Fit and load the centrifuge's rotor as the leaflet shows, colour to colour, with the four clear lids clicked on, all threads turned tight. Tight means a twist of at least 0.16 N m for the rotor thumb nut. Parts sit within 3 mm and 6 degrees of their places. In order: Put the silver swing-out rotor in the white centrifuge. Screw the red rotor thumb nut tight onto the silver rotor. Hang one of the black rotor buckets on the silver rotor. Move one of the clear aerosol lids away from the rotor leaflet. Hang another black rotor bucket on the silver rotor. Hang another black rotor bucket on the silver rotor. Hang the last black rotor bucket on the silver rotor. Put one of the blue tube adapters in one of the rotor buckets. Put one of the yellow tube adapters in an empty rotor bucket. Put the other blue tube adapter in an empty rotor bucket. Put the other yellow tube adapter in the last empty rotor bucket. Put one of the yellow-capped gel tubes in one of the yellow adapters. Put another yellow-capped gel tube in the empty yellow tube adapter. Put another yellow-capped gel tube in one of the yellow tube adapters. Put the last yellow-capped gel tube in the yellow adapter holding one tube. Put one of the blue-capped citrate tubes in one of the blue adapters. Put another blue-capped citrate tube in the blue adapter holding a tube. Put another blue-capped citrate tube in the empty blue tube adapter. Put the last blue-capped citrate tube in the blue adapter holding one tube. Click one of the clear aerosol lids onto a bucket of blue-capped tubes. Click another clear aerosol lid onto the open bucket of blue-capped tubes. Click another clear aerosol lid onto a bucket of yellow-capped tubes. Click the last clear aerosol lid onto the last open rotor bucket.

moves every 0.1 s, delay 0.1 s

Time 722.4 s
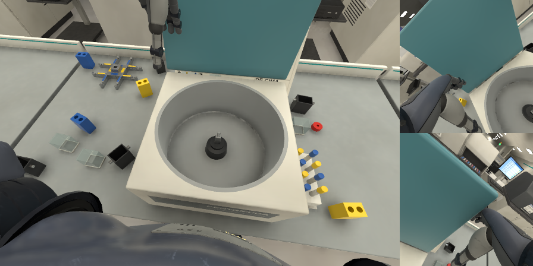C559 R569530354500600500521500598096t515488623i521606624m504606625r487607622l472604602e612510271 L484548329500600500479500402096t515512623i521394624m504394625r487393622l472396602e401519310

hold
R506504494500501500500 L492501500500499500500
R514511486500502500500 L480504501500497500500
R523518477500502500500 L469506501500495500500
R529523470500503500500 L460507501500494500500
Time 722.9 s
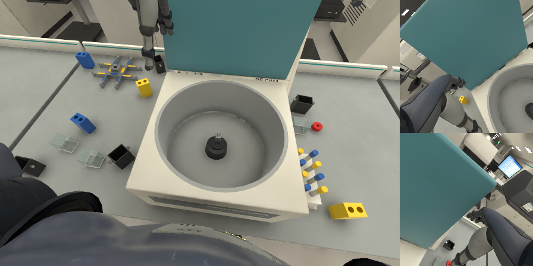C559 R573534350500600500523500597096t515488623i521606624m504606625r487607622l472604602e615511268 L479549329500600500482500402096t515512623i521394624m504394625r487393622l472396602e397521308

R533525466500504500500 L455509502500494500500
R533526465500503500500 L453511503500495500500
R532527465499502500500 L452512504500496500500
R530527464 L452512504
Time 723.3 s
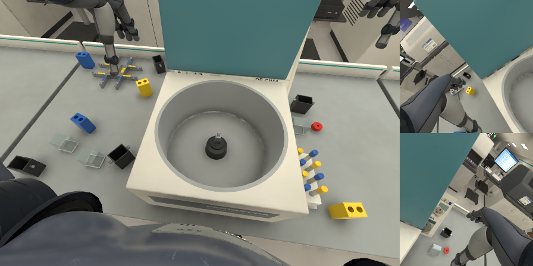C559 R588545336500600501527499596096t515488623i521606624m504606625r487607622l472604602e628521253 L459553331501600500490500400096t515512623i521394624m504394625r487393622l472396602e382531297

R528527463499501500500 L453513504
R527528462500502500500 L453512504
R527529462500502500500 L452512503500499501500
R527529462499502500500 L453512503
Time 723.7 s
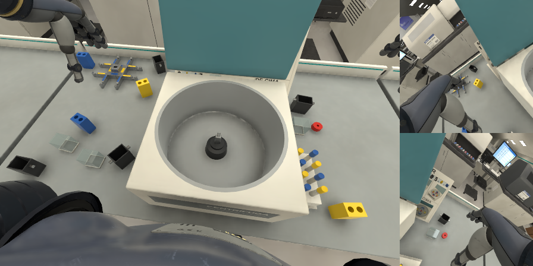C559 R600557319500600501530499596096t515488623i521606624m504606625r487607622l472604602e636533235 L438559333501600500491500400096t515512623i521394624m504394625r487393622l472396602e370543279

R527528462499502500500 L456511503501499500500
R527528462500502500500 L460509503501498500500
R526527463500502500500e498519471 L468507502e496513477
R524525466499502500500e490529456 L477506501
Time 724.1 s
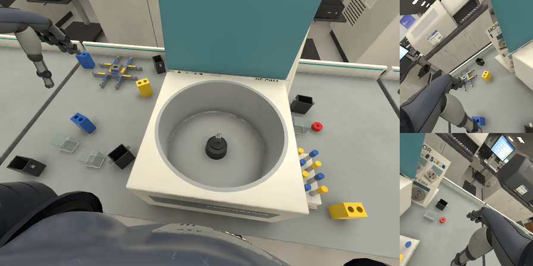C559 R612570302500600500533500595096t515488623i521606624m504606625r487607622l472604602e638547213 L419564334500600500494500400096t515512623i521394624m504394625r487393622l472396602e365551262

R519521473500502500500e490528462 L486504502
R514516480
R509509488
R504504495 L500500500
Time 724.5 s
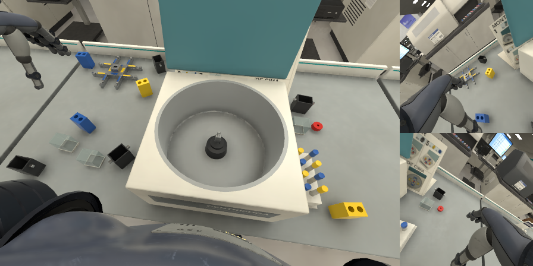C559 R619578291500600500535500594096t515488623i521606624m504606625r487607622l472604602e634558197 L414565334500600500494500400096t515512623i521394624m504394625r487393622l472396602e364554257

L500500500
L500500500500499500500
hold
hold
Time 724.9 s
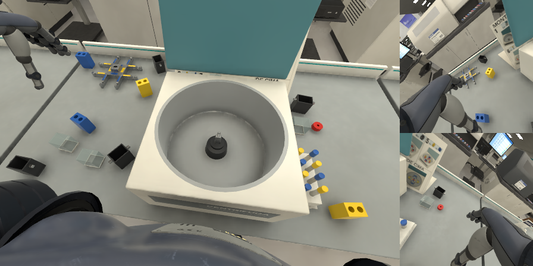C559 R620578291500600500535500594096t515488623i521606624m504606625r487607622l472604602e633559196 L414565334500600500494500400096t515512623i521394624m504394625r487393622l472396602e364554257

R500498500e500499500 L500498500e500496500
R500493500e500494500 L500493500e500491500
R500486500e500487500 L500486500e500486500
R500480500e500481500 L500480500e500481501
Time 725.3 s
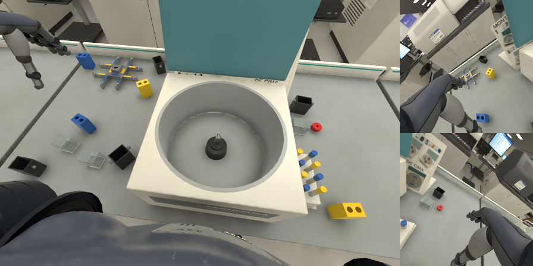C559 R620578291500600500535500594096t515488623i521606624m504606625r487607622l472604602e633560196 L414564334500600500494500400096t515512623i521394624m504394625r487393622l472396602e364554257

R500475500e500477501 L500475500e500477502
R500473500e501476501 L500473500e500476503
R500478500e500479500 L500478500e500478501
R500480500e500480500 L500480499e500479500
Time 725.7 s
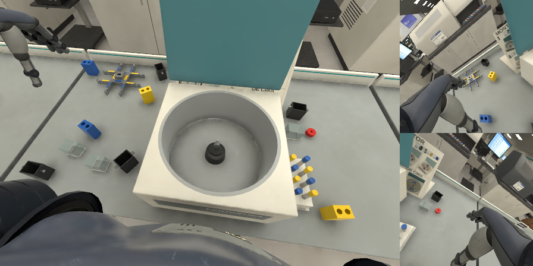C559 R620577291500600500535500594096t515488623i521606624m504606625r487607622l472604602e633560196 L414563334500600500494500400096t515512623i521394624m504394625r487393622l472396602e364554258

R500479500e500480500 L500479499e500480500
R500480500e500480500 L500480500e500480501
R500481500e500480499 L500481500e500479500
R500482500e500481499 L500482500e500481500
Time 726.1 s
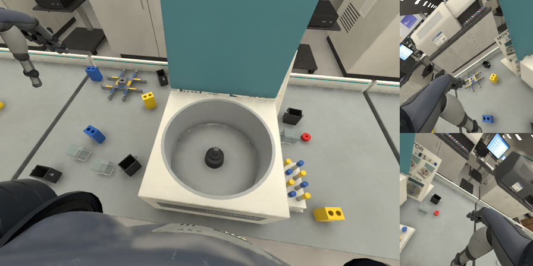C559 R620577291500600500535500594096t515488623i521606624m504606625r487607622l472604602e633560197 L414563334500600500494500400096t515512623i521394624m504394625r487393622l472396602e364554258

R500482500e500483500 L500483500e500483501
R500483500e500483500 L500483500e500482500
R500484500e500483499 L500483500e500482500
R500485500e500485499 L500485500e500484500
